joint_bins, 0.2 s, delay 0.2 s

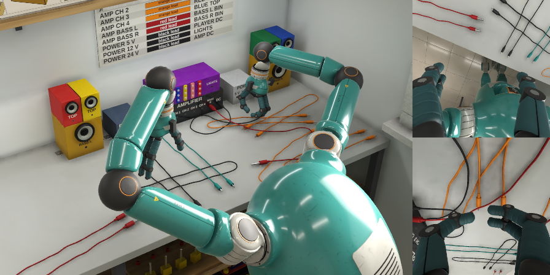R joints 130 109 -90 97 115 -90 -153, 469 -438 59, 4 19 -98, -98 18 -1, 20, tips 0 -19 130, 12 18 131, -12 18 131. L joints 157 74 -73 105 -47 113 -14, 372 167 258, 0 0 -100, 0 -100 0, 126, tips 0 75 145, 12 -74 147, -12 -74 147. Torso joints 323. Base. Camera -491 1193 1231, 48 -68 -56, -81 -59 2

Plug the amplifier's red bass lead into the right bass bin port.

121 129 124 130 126 138 134 41 128 128 128 128 128 128 128 128 128 128 128 128 128 128 128 128 255 128 128 128 128 128 128 128 128 128 128 128 128 128
